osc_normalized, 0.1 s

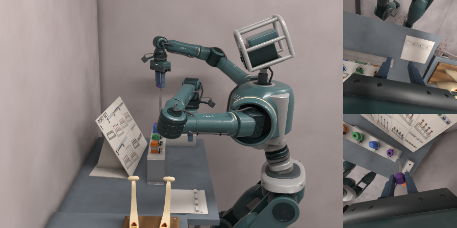R 530 -221 1113, -1 0 -100, 82 -57 -1, 27. L 288 132 995, -1 0 -100, -27 96 0, 45. Base. Camera -24 1522 1525, 26 -92 -29, -96 -28 2

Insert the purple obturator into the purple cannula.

[-0.009, 0.107, 0.053, 0.000, 0.000, 0.000, 0.70, 0.000, 0.000, 0.000, 0.000, 0.000, 0.000, 0.18, 0.000, 0.000, 0.000]
